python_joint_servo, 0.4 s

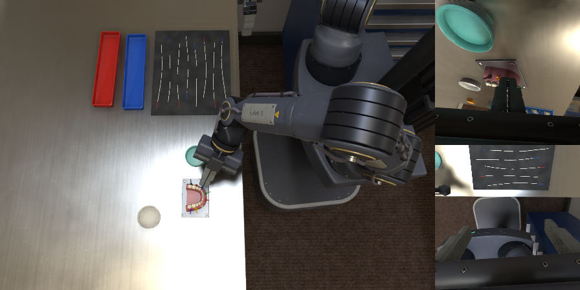R joints -53 7 -23 91 -15 93 30, 355 -131 292, 0 0 -100, 0 -100 0, 110. L joints -25 38 -4 116 -80 56 148, 477 192 39, 42 51 -75, -87 47 -17, 2. Torso joints 474. Camera 461 345 860, -3 -29 -96, -99 10 0
right.servo_j([-0.924, 0.116, -0.407, 1.593, -0.258, 1.617, 0.526])
right.gripper.move(0.110)
left.servo_j([-0.437, 0.659, -0.077, 2.023, -1.398, 0.971, 2.583])
left.gripper.move(0.002)
torso.move(0.474)

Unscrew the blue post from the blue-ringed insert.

left.servo_j([-0.437, 0.658, -0.078, 2.022, -1.399, 0.973, 2.581])
left.gripper.move(0.009)
